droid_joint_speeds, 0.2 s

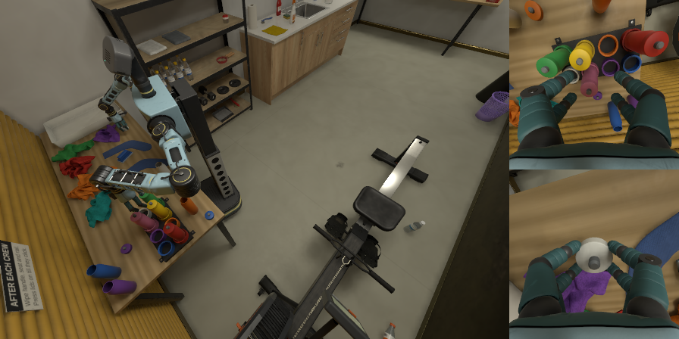R joints 52 80 -86 65 100 -57 -109, 365 -611 872, 0 0 -100, 0 100 0, 34, tips 20 -25 130, 19 26 131, -19 26 131, -19 -26 130. L joints 75 93 -71 135 94 -93 -48, 330 329 1102, 0 0 -100, 0 100 0, 54, tips 19 35 131, 19 -35 131, -19 -35 131, -19 35 131. Torso joints 812. Base. Camera 32 942 1869, -27 -49 -83, -84 54 -5

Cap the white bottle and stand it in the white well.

[0.00, 0.01, 0.01, 0.02, -0.01, 0.00, 0.01, 0.84, 0.000, 0.010, -0.010, 0.000, -0.018, -0.020, 0.000, -0.020, -0.020, 0.000, 0.020, -0.020, 0.00, 0.00, 0.00, 0.00, 0.00, 0.00, 0.00, 0.52, 0.000, 0.000, 0.000, 0.000, 0.000, 0.000, 0.000, 0.000, 0.000, 0.000, 0.000, 0.000, 0.000, 0.000, 0.000, 0.00]
